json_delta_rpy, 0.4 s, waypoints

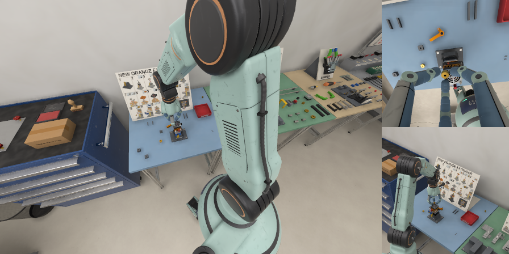R 416 -30 141, 1 0 -100, -88 -48 -1, 22, tips 0 -19 146, 16 10 146, -16 9 146. Base. Camera 28 164 678, 45 -36 -82, -63 -77 0

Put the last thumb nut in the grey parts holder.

{"arm": {"position": {"x": 0.1, "y": 0.0, "z": -2.0}, "rotation": {"roll": -0.1, "pitch": 0.0, "yaw": -15.9}, "thumb": {"thumb_x": 0.0, "thumb_y": 0.3, "thumb_z": 0.1}, "index": {"index_x": -0.2, "index_y": -0.6, "index_z": 0.0}, "middle": {"middle_x": -0.1, "middle_y": 0.0, "middle_z": 0.0}}, "base": {"forward": -0.1, "left": 0.1, "turn_left": 0.0}}
